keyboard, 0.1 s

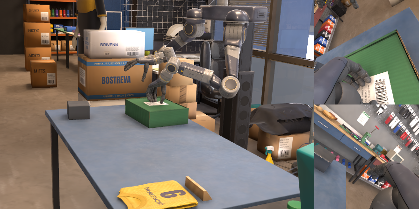R -118 383 2327, -51 86 -8, -84 -51 -17, 96, tips 15 -12 123, 21 106 124, 4 106 125, -12 107 121, -28 104 102. L 21 486 2119, 0 100 0, 69 0 -72, 36, tips 15 -22 124, 21 -72 126, 4 -73 125, -13 -73 122, -27 -75 109. Base. Camera 1385, 1 23 97, 100 -3 0

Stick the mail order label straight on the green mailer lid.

L> a2 s1 z2
